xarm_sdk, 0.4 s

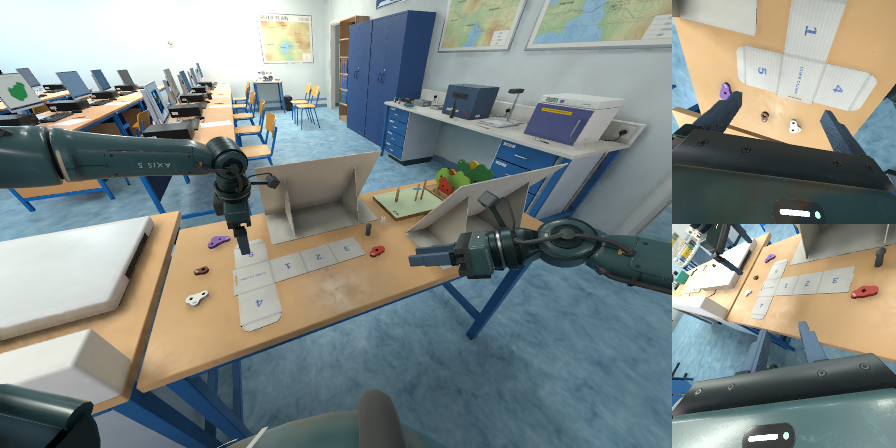R 458 -104 202, 24 84 -49, 84 -44 -33, 40. L 520 311 168, 15 17 -97, -86 -46 -21, 110. Base. Camera 115 13 522, 79 12 -60, 15 -99 0
right.set_servo_cartesian([457.7, -103.9, 202.1, -146.6, -53.8, 34.5])
right.set_gripper_position(312)
left.set_servo_cartesian([519.8, 310.9, 168.5, -167.6, 4.4, -61.2])
left.set_gripper_position(850)
base.move(0.0, 0.0, 0.0)

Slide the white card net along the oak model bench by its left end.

right.set_servo_cartesian([467.8, -101.1, 174.9, -111.9, -26.4, -15.7])
left.set_servo_cartesian([549.1, 339.3, 128.7, -173.1, -2.7, -18.5])
